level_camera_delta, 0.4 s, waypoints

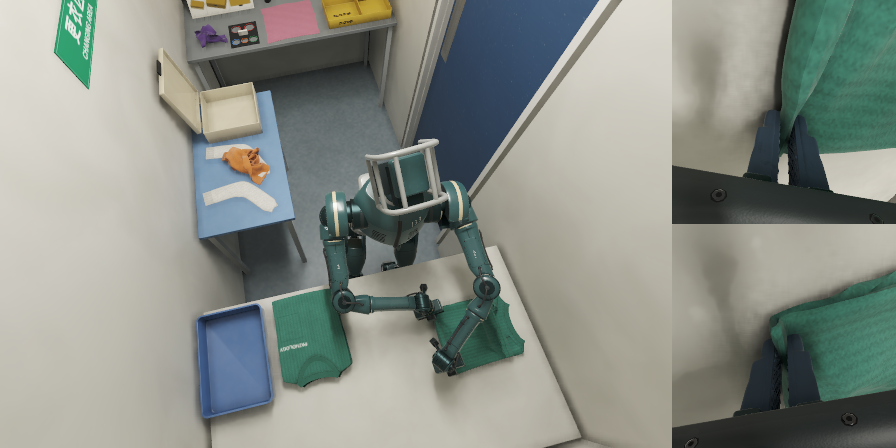R 370 1483 211, 41 91 -8, 89 -38 26, 8. L 424 1483 12, 40 91 -6, 89 -37 26, 9. Base. Camera 1505, -3 92 40, 100 3 0

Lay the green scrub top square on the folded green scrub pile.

R514446504498505510496 L502445500498504509496 B500500500
